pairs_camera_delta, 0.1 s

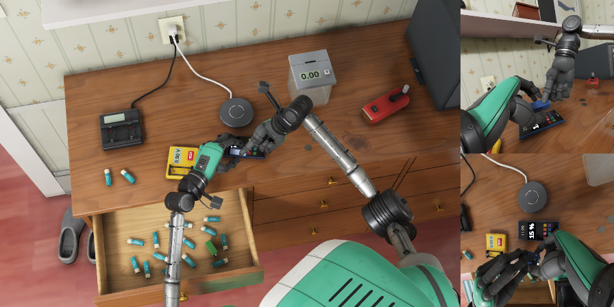R 41 -9 1544, -70 66 28, 19 -20 96, 12, tips 16 26 125, 15 64 125, 7 44 66, -10 42 59, -21 41 53. L 17 -3 1537, 65 -13 75, -7 97 23, 31, tips 14 -24 125, 23 -70 126, 6 -70 126, -10 -40 66, -21 -39 60. Camera 2327, -2 -44 -90

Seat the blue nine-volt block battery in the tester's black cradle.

R: grip=-12 thumb thumb_x=+1 thumb_y=+7 thumb_z=-1 index index_x=+1 index_y=-7 index_z=-1 middle middle_x=+0 middle_y=+0 middle_z=+0 ring ring_x=+0 ring_y=-1 ring_z=+0 little little_x=+0 little_y=+0 little_z=+0 | L: position x=+0 y=+0 z=+1 grip=-2 thumb thumb_x=+1 thumb_y=-3 thumb_z=+0 index index_x=+0 index_y=+3 index_z=+0 middle middle_x=+0 middle_y=+3 middle_z=+0 ring ring_x=+0 ring_y=+0 ring_z=+0 little little_x=+0 little_y=+0 little_z=+0
